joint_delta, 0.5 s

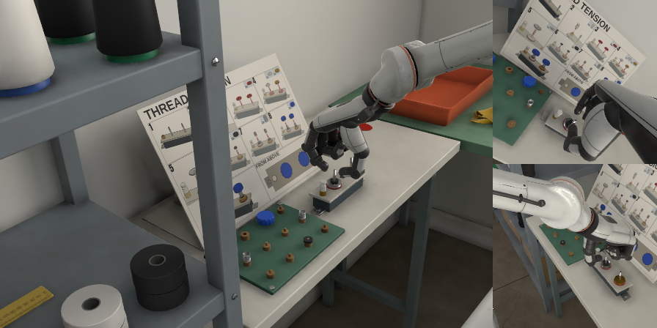R joints 7 -11 130 4 29 -25, 539 -14 66, 0 0 -100, 100 3 0, 14, tips 25 42 155, 25 91 157, 9 62 104, -14 58 92, -30 55 82. Torso joints 304. Base. Camera -41 831 656, 62 -62 -48, -72 -69 -5

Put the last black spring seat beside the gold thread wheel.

R333446539191532937499t500500500i499500500m500500501r500500501l501501503 B500500500
